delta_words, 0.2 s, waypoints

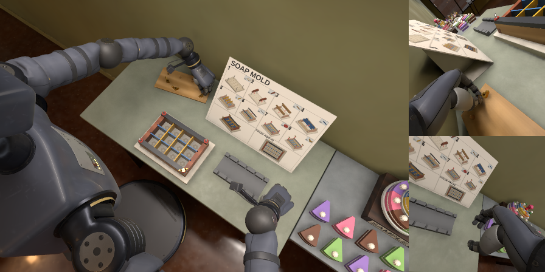R 205 855 131, -1 100 0, 75 1 66, 36, tips 15 21 125, 24 72 126, 6 72 126, -10 40 66, -21 39 59. L 3 1026 627, 5 100 -5, -73 7 68, 0, tips 15 -41 124, 16 -55 126, 6 -44 67, -9 -40 59, -21 -39 54. Base. Camera 1054, 1 93 38, 100 -1 0

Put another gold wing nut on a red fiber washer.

R right 0t500500500i500500500m500500500r500500500l500500499 L left 3 up 19 near 3 open 1t501488496i502512496m500500497r500499499l500499498 B500500500
